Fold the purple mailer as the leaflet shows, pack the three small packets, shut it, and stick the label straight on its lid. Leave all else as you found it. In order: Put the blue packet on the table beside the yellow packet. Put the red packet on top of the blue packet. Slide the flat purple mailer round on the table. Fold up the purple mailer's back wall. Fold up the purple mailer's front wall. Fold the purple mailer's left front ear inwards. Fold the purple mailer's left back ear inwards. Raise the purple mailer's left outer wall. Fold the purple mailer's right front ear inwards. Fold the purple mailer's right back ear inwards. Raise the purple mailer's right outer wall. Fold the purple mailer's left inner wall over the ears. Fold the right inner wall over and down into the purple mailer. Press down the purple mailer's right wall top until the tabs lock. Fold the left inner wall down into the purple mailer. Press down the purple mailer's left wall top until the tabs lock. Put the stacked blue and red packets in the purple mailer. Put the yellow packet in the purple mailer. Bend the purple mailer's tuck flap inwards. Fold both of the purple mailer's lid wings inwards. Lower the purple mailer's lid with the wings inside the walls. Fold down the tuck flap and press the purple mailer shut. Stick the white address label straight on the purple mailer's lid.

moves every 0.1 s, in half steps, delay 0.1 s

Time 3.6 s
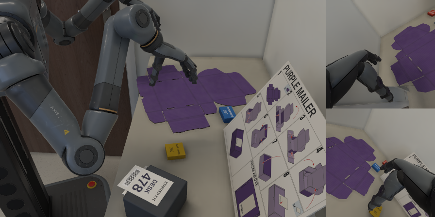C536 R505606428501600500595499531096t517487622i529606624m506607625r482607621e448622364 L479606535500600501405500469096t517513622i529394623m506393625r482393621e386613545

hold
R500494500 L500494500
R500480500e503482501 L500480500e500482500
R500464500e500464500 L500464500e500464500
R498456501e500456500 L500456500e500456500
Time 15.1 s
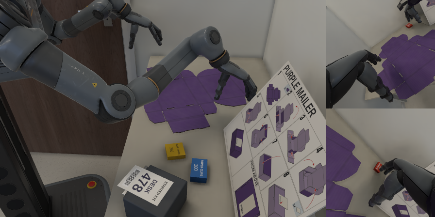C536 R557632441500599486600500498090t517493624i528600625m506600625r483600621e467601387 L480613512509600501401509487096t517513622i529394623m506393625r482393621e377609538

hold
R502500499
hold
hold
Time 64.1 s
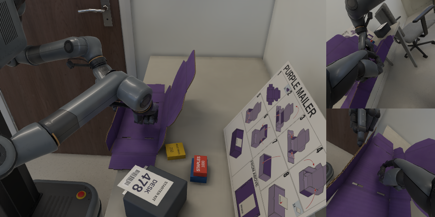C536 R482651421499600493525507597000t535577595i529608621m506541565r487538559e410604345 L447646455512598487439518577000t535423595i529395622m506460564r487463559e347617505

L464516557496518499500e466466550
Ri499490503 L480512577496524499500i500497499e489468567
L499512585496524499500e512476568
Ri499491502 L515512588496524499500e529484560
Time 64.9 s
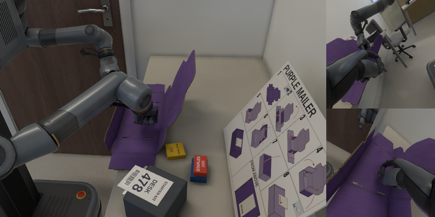C536 R482651421499600493525507597000t535577595i529609620m506541565r487538559e410604345 L445651486508597477468525592000t535423595i530390621m506460564r487463559e347608525

Ri499490503 L508504525498506501500
R494528494
hold
hold
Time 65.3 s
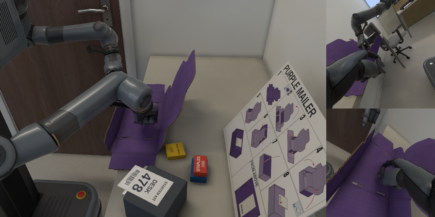C536 R482651421499600493525507597000t535577595i529609620m506541565r487538559e410604345 L446651492507597475473526593000t535423595i530390621m506460564r487463559e352607529

hold
L504502499
L506504498
hold
Ri499491504
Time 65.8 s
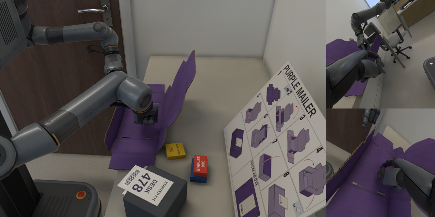C536 R482651421499600493525507597000t535577595i529609620m506541565r487538559e410604345 L447652491507597475473526593000t535423595i530390621m506460564r487463559e352607528

hold
Ri499492503
R494530494i499493503 L513504506
Ri499493502 L541510520500504500500
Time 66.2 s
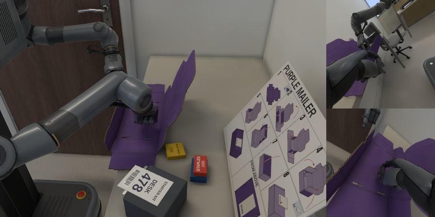C536 R482651421499600493525507597000t535577595i529609621m506541565r487538559e410604345 L447652491507597475473526593000t535423595i530390621m506460564r487463559e352607528

Ri499493502 L567510530500506500500
Ri499491503 L586502523500504500500
Ri499493502 L586494504
L576494481
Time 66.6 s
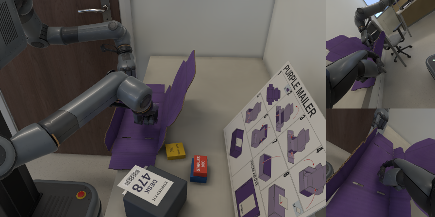C536 R482651421499600493525507597000t535577595i529609621m506541565r487538559e410604345 L462652496507596475476526593000t535423595i530390621m506460564r487463559e366609531

Ri499494502 L563498462502504499500
L550502443504514501500
L536504433509522501500
Ri499493502 L516504429511526502500
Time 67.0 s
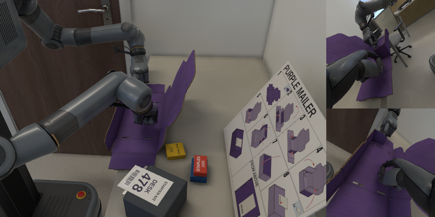C536 R482651421499600493525507597000t535577595i529610621m506541565r487538559e410604345 L474652486504597477483524596000t535423595i529391621m506460564r487463559e381611529

L497502436511526502500
L483502449511526501500
L478502465508524499500
L488502483
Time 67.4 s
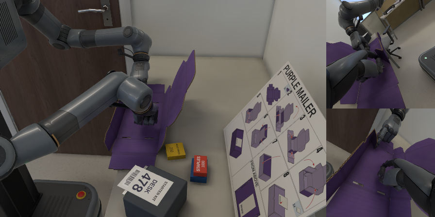C536 R482651421499600493525507597000t535577595i530610621m506541565r487538559e410604345 L471652473500599485502515599000t535423595i529391621m506460564r487463559e391611528

L503500503500498500500i500499499
L520494529500482500500
L530486551501468502500
L526480565503460503500
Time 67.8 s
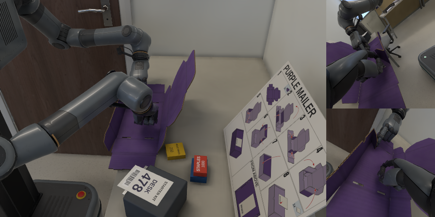C536 R482651421499600493525507597000t535577595i530610621m506541565r487538559e410604345 L473650476501599486496514599000t535423595i530390620m506460564r487463559e390610528

L523476568506456504500
L529474560506456504500i500500501
L540472548506456504500e494500500
L544464536506456504500
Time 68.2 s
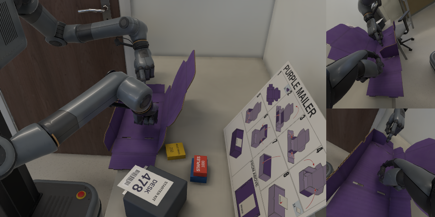C536 R482651421499600493525507597000t535577595i530610621m506541565r487538559e410604345 L479644490502600490464510593000t535423595i530389620m506460564r487463559e386609532

L547458526506456504500i500501500
L554466515507454502500
L560482503507454502500
L564498491506456504500
